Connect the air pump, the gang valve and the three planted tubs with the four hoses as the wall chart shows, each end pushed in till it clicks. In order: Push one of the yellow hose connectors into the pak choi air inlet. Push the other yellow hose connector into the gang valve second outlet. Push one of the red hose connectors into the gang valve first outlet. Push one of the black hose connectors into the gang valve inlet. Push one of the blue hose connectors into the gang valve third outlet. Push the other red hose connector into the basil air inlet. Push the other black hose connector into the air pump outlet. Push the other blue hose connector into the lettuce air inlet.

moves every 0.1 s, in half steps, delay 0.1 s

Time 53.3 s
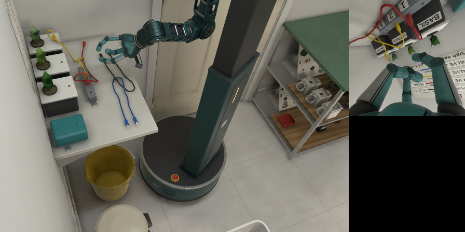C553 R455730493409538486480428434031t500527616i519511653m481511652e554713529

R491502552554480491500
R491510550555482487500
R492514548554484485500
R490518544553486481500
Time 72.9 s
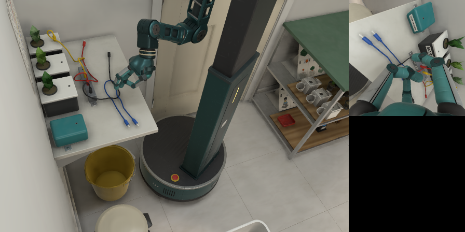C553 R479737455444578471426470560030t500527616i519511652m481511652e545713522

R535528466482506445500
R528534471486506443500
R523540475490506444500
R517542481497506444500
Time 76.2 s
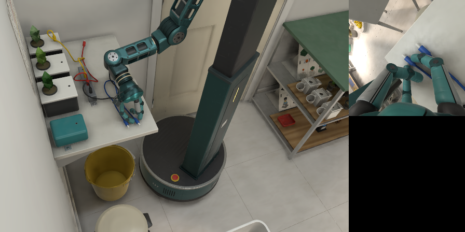C553 R494764441530587460447550569028t500527616i517510652m483510652e522708509

Ri513507503m490506504
hold
hold
hold
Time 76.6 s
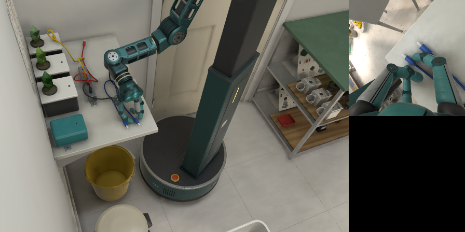C553 R494764441529587460447550569032t500527616i521512653m481511653e522708509

Ri495497500m505497499
Ri487493498m517490493
Rm516491493
hold
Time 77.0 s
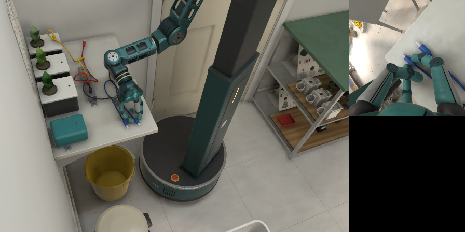C553 R494764441529587460447550569021t500527616i514508652m490506651e522708509

Rm507496497
Ri496498499
hold
Rm506497497
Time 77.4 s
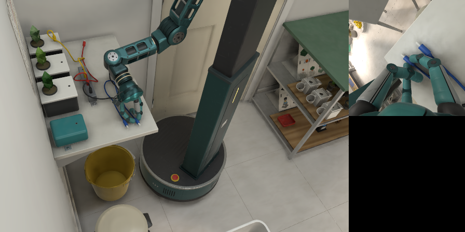C553 R494764441529587460448550569019t500527616i514508652m491505651e522708510

hold
hold
Ri490494498m510494495
Ri481489488m517490488
hold
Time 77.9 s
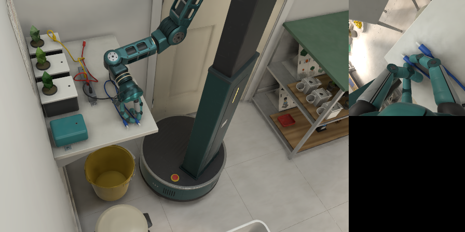C553 R494764441529587460448550569019t500527616i513508652m491505651e522708510

Ri482490488m516491488
hold
Ri483491489
Rt500500499
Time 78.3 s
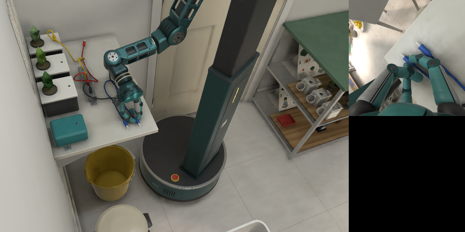C553 R494764441529587460448550569018t500527616i513507652m491505650e522708509

hold
hold
R500496500
R500488500500500500500
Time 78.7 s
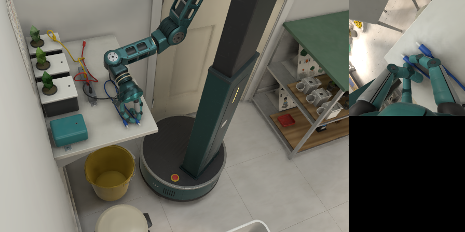C553 R494764441529587460448550569018t500527615i513507652m491505650e522708509

R499480503496500508500
R499476509493498517500
R499476520488496532500
R498476529486492543500
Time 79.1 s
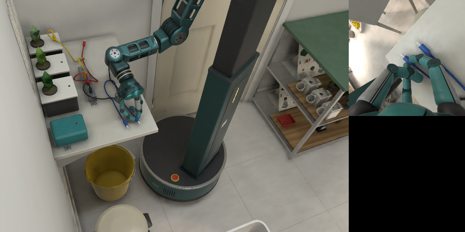C553 R493761442524588458444548568018t500527615i513507652m491505650e526709511

R498476537484490550500
R497476539486488554500
R492478543489486557500
R490480548493484558500
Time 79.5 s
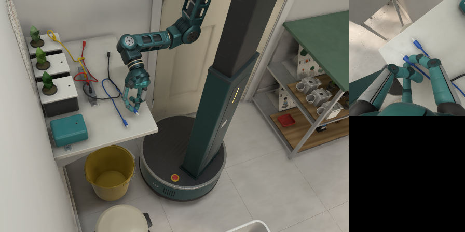C553 R492755449495586449425531558018t500527615i513507652m491505650e540713520

R487480553497482556500
R484480557501480555500
R480484563505480556500
R478486570509478554500
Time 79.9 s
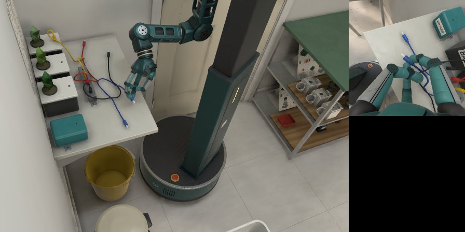C553 R488750461467575443411496546018t500527615i513507652m491505650e552713526

R475488573513478553500
R472490576516478550500
R471494579519478546500
R467496580521478546500
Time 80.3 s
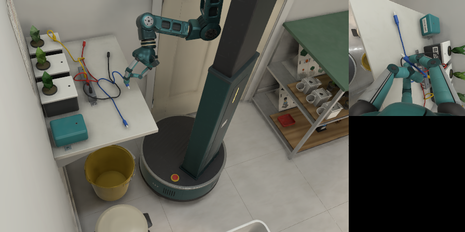C553 R482747477449563441414458529018t500527615i513507652m491505650e561712527

R464500583525480544500
R459502585528482541500
R448504587529480540500
R439506584533478539500
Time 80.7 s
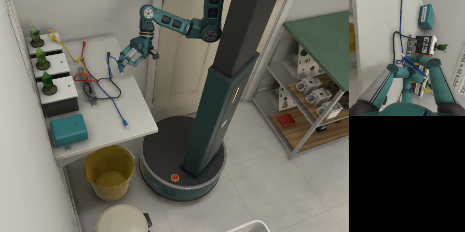C553 R474746495439554441430429507018t500527615i513507652m491505650e562712524

R428508573534474536500
R422510556533470533500
R415510529528470526500
R411510500522472520500
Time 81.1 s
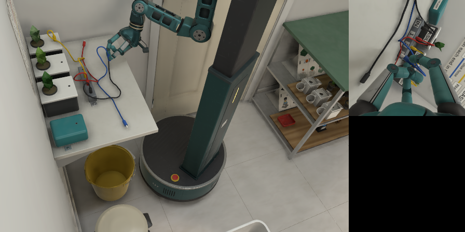C553 R459748510437550440455414476018t500527615i513507652m491505650e551713525

R415508476513476512500
R422506462504482505500
R437504461500488500500
R455504470501492497500
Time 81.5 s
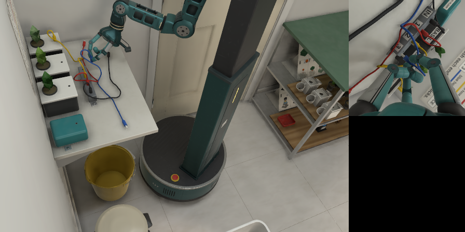C553 R441750506444550434470413460018t500527615i513507652m491505650e533712528

R472502480501496497500
R485500488499498498500
hold
hold
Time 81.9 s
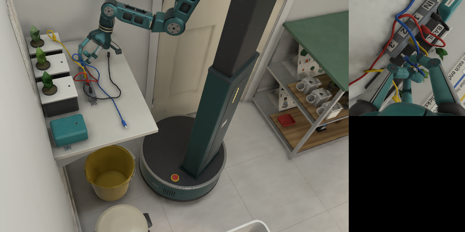C553 R434751501448551432470414459018t500527615i513507652m491505650e525710527

R500500500
hold
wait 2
R498506501499498504500
R498512501499496509500
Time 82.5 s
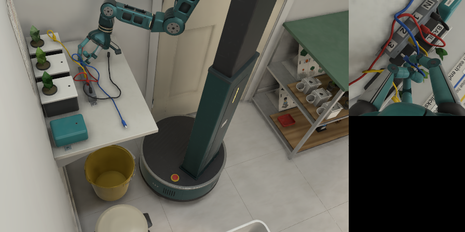C553 R434751501448551432470414459018t500527615i513507652m491505650e525710527

R500514500
R500510500
R500508500
R500510500
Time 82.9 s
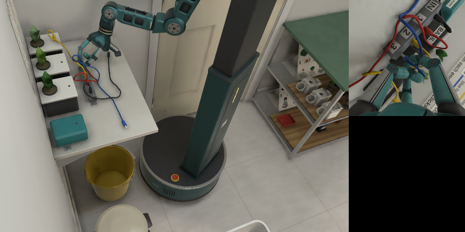C553 R434753501447549430474413459018t500527615i513507652m491505650e525710528

R500510500
R500508500
R500506500500500500500
hold
